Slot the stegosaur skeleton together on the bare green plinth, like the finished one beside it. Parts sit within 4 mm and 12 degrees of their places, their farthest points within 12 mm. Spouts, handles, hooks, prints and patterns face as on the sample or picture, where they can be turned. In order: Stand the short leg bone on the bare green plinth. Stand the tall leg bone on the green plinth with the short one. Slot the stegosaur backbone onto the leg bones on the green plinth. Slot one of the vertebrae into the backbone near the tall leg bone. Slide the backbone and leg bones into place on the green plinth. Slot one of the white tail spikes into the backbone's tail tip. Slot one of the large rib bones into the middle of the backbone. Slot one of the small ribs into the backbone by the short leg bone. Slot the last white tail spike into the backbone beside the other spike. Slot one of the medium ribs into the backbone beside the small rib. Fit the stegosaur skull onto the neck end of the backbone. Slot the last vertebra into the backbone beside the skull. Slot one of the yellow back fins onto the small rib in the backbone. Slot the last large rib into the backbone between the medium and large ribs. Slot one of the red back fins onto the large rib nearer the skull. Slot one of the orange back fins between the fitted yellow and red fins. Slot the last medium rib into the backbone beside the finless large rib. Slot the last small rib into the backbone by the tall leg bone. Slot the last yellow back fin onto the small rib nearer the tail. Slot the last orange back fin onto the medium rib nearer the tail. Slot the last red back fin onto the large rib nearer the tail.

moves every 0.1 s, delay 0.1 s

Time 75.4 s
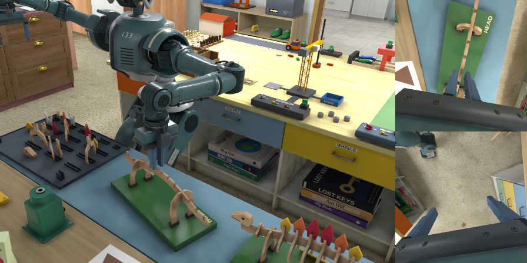C529 R299620662500600500427500431110e339597717 L472652473497600502578501563015e527605525

L471491537500496500500
L468501542500496499500
L467506543500495499500
L466509543501495500500
L466509543501495501500
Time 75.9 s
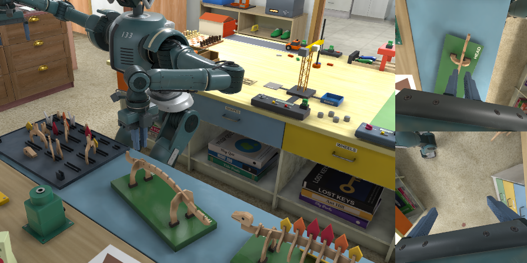C529 R299620662500600500427500431110e339597717 L459649491499600501573500568015e526605524

L467509543500496500500
Re501500500 L467508543500496500500e481502486
L466508543500495500500e477502483
L466508542500495500500e472502481
L467509543500495500500e466504481
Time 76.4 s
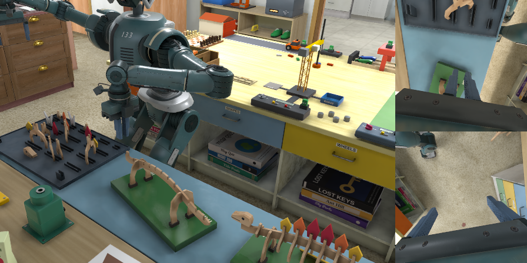C529 R299621662500600501427500431110e339597717 L440654516499600501567500574015e518607518

L467508543500495500500e461504481
L467508543501495500500
L467509542501496500500
L467509542500496500500
L466508542500495500500
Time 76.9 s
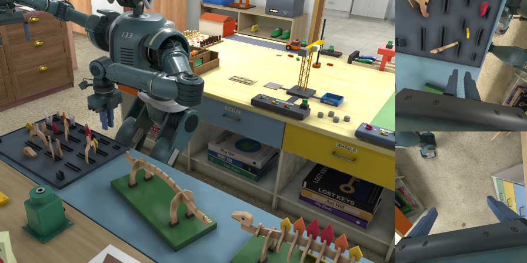C529 R299620662500600500427500431110e339597717 L425658537500600501561499579015e495609509

L466508543500495500500
L467509543500495500500
L467510542500495501500e440506506
L467512541500496501500e442506511
L468514540500496500500
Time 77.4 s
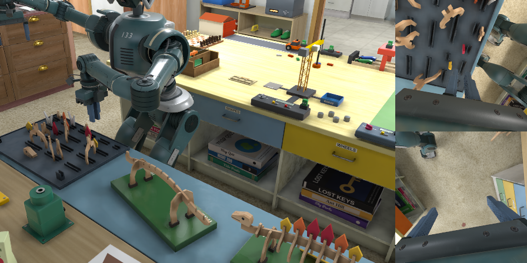C529 R299621662500600501427500431110e339597717 L408663560500600500554500584015e463614508

L471516538500496500500
L476517531500496500500
L482517524
L489515514
L495513507500499501500
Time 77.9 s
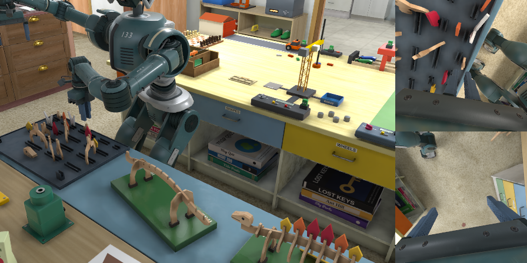C529 R299621662500600501427500431110e339597717 L394671578500600500549500587015e439619517

L498508503
L499503501
hold
hold
L500502500
L500503500501501500500
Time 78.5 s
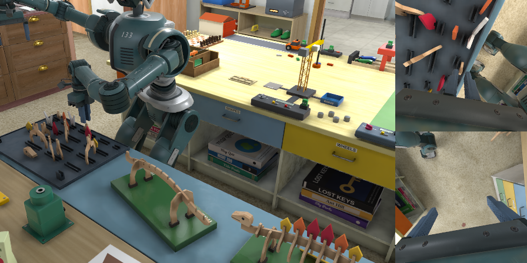C529 R299620662500600500427500431110e339597717 L393675580500600500548501588015e438621519

L500506500
L500507500
L500508500
L500506500
L500505500
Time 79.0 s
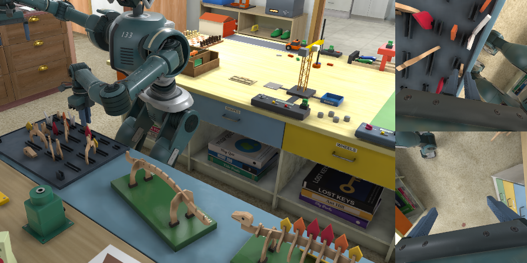C529 R299621662500600500427500431110e339597717 L393678580500600500549500587015e438623519

L500503500
hold
hold
L500500500500500500485
hold
L500501500
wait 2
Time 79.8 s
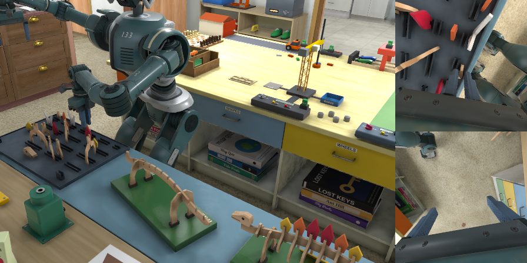C529 R299621662500600500427500431110e339597717 L393679580500600500549500587015e438624519

hold
hold
hold
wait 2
L500492500
L501483498
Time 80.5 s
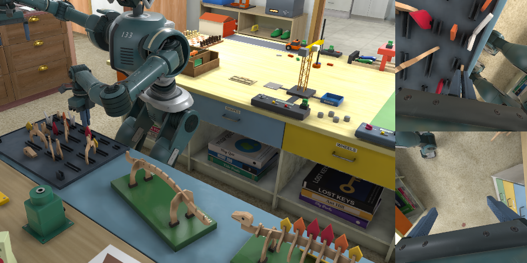C529 R299621662500600500427500431110e339597717 L393679580500600500549500587004e438624519

L504472494500498500500
L509465488500497499500
L517463479500495499500
L524466470500492500500
L529472463500490500500
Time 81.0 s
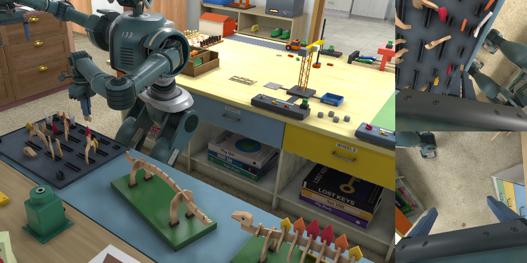C529 R299621662500600500427500431110e339597717 L397665575500600500545500589004e443616515

L532479459500490500500
L534485458500490499500
L534489457499489499500
L534491456499489499500
L535493456500489500500
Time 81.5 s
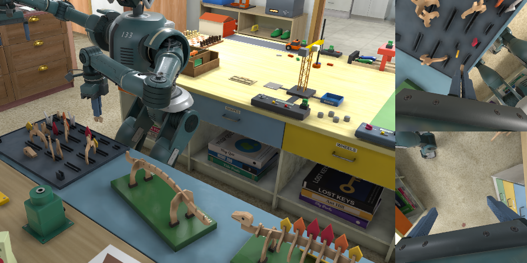C529 R299621662500600500427500431110e339597717 L414654551500600500526500597004e472611507

L535494456500489500500
L535494456500489499500
L535494456499489499500
L535494456499489500500
L535494456500489500500
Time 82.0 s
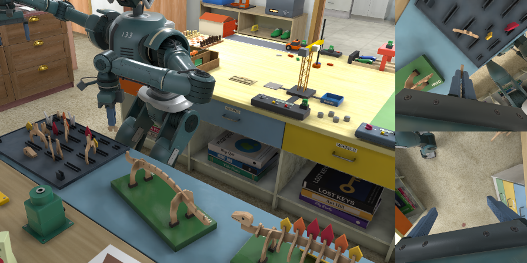C529 R299621662500600500427500431110e339597717 L432650527500600500506500600004e503608511

L535494456500488499500
L535494456500488499500
L534494457499489500500
L534494457499489500500
L535494456499489500500
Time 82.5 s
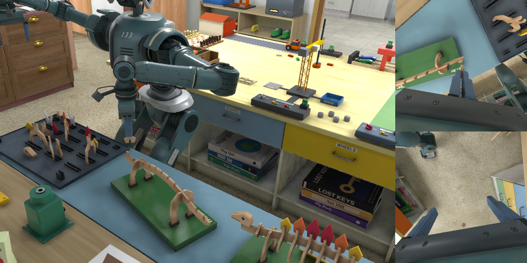C529 R299621662500600500427500431110e339597717 L449647506499600501487499599004e522606521

L535494456500489500500
L535494456500489500500
L535494456499489499500
L535494456499489499500
L534495456500489500500
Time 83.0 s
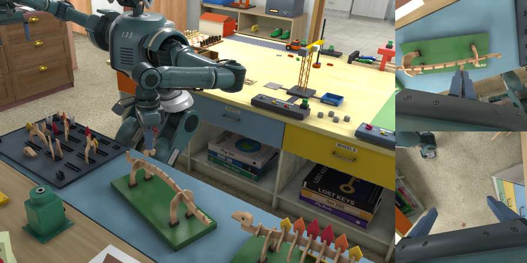C529 R299621662500600500427500431110e339597717 L468644481499600501466499594004e527605525

L534495456500489500500
L534497456499489499500
L534499456499489499500
L533503457499489499500
Re501500500 L531506459499490500500e479500485
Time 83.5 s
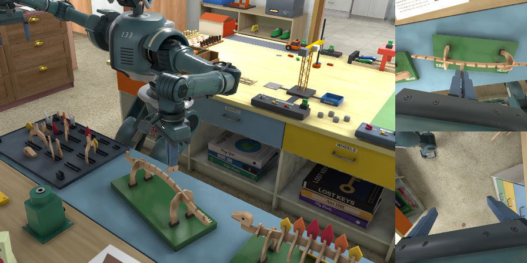C529 R299621662500600500427500431110e339597717 L486642457499600501447499585004e523605522

L525512466499492500500e480500487
L519515474499494499500e482501489
L511517484499496499500e488502493
L504515491e495502497
L501509497e499502499
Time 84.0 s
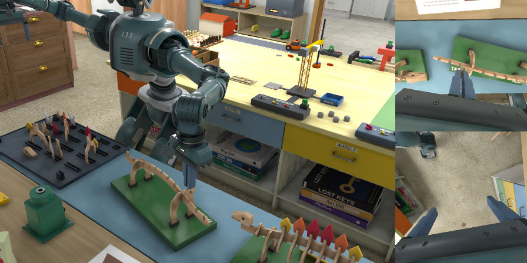C529 R299620662500600500427500431110e339597717 L497649443499600500438499578004e514606516

hold
hold
hold
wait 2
L499502501
L498504501
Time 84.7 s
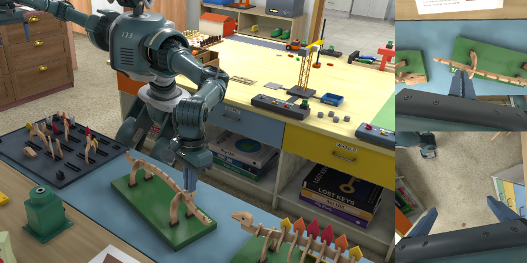C529 R299620662500600500427500431110e339597717 L497651443499600500438500578004e514607516

L499507501
L500508500
L500508500
L500508500
L500509500
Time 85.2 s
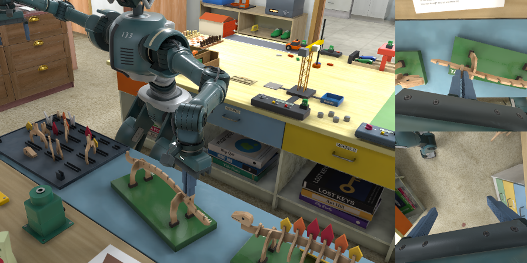C529 R299620662500600500427500431110e339597717 L496654443499600500438500578004e514607516

L501511500
L501512500
L500511500
L500511500
L500508500
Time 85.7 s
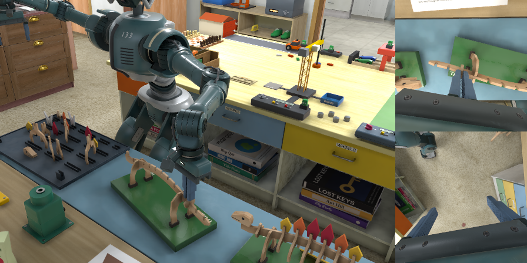C529 R299621662500600500427500431110e339597717 L496658443499600499437500578004e515608517

L500505500
hold
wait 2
L500502500500500500510
L500501500500500500507
hold
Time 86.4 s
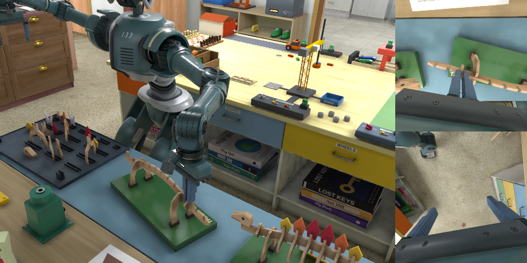C529 R299621662500600500427500431110e339597717 L496659443499600499437500578005e515608517

hold
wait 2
L498501502
L498500502
L497498502
L496492502
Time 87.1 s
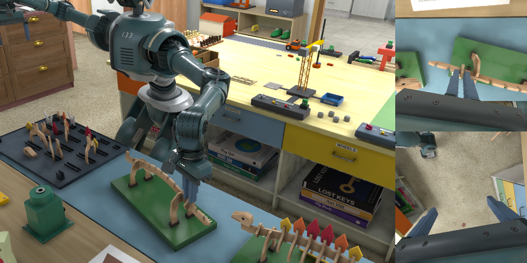C529 R299620662500600500427500431110e339597717 L497659443499600499437500578011e515608517

L495485504500501501500
L488480512500503500500
L479478522501505500504
L468482531501508500500
L457491540501511501500
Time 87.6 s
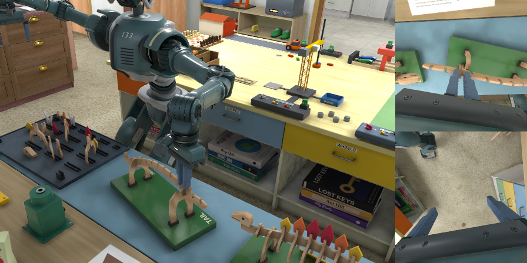C529 R299620662500600501427500431110e339597717 L491649449499600499441501581015e518607519

L454498543501511500500
L455501543502511501500
L455504543502511501500
L455506544502511501500
L455506544502510501500
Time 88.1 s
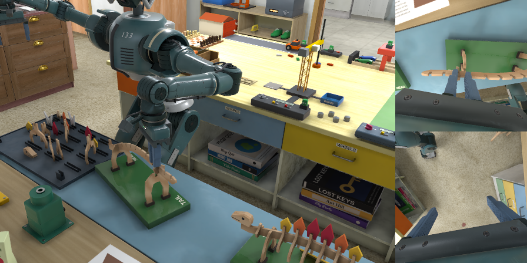C529 R299620662500600501427500431110e339597717 L472648468500600498456501590016e524606523

L457506542501510500500
L458506540501510500500
L459506540501510501500
Re500500499 L459505540501510501500e483501489
L459505540500510500500e478500486
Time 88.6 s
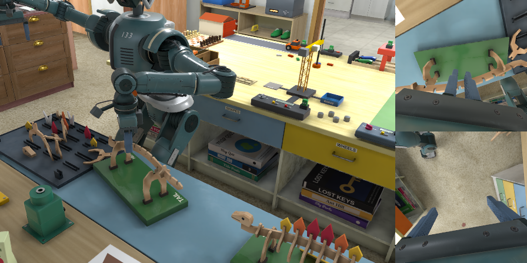C529 R299620662500600501427500431110e339597717 L450651490499600500473500596015e520607520

L459505540500510500500
L459506540501510500500
L460505539501510501500
L460505539500510500500
L459506540500510500500
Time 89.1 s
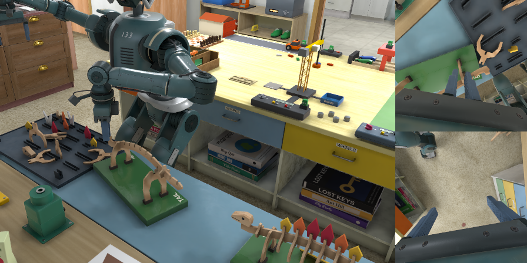C529 R299620662500600500427500431110e339597717 L429653511499600500491500600015e505609512

L459506540501511500500e453503488
L459505540501510501500e452502491
L459504539500510501500e447503495
L460505540500510500500
L460505540500510500500
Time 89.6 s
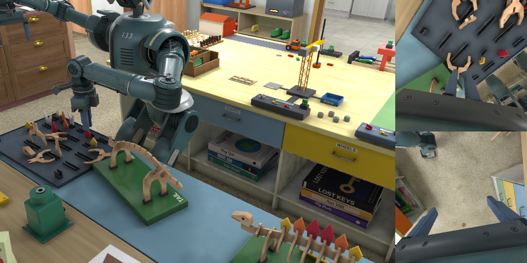C529 R299620662500600500427500431110e339598717 L406656535500600500512500599015e479611507

L460506540500510500500
L459505539501510500500
L459505539501510501500
L459505539500510501500
L460506540500510500500
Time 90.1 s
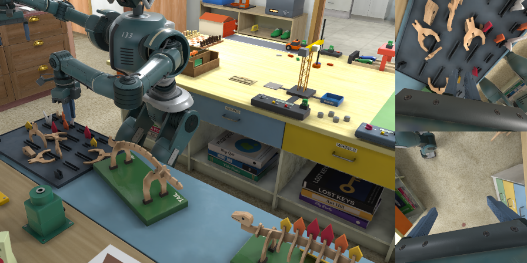C529 R299621662500600501427500431110e339597717 L386659556500600500529500596015e450614512

L460506540500510500500
L459507539500510501500
L460508539500510501500
L461510538500510501500
L463512536500510501500
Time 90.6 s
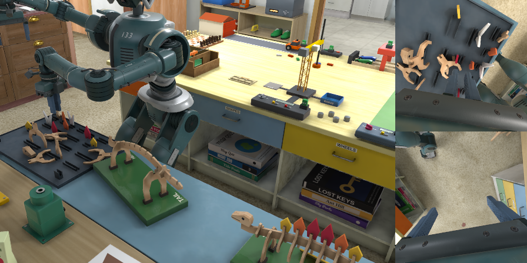C529 R299620662500600501427500431110e339597717 L365663578500600500546500589015e425615527

L469514530500508500500
L475516524501506500500
L484515515501504501500
L492513507500502501500
L497508502
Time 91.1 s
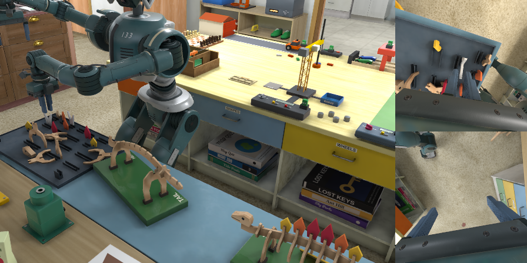C529 R299621662500600500427500431110e339597717 L352670591500600500557500582015e412617543

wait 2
L500500500
L500499499
L504495497
L509489492500501500500
L518485484
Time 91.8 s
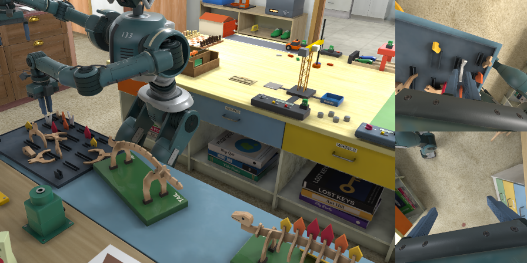C529 R299621662500600500427500431110e339597717 L352671591500600500557500582015e412618543

L527484476499502500504
L535485469498503500500
L540487465498503500500
L543489464499503500500
L544489463499503499500
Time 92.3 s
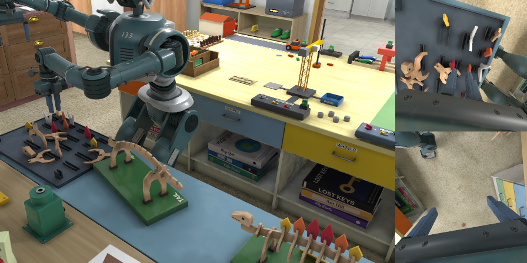C529 R299621662500600500427500431110e339597717 L367663577499600498560502580019e424614528

L544490463499503499500
L543491463498503499500
L543491463498503499500
L543491462498503500500
L544491463499504500500
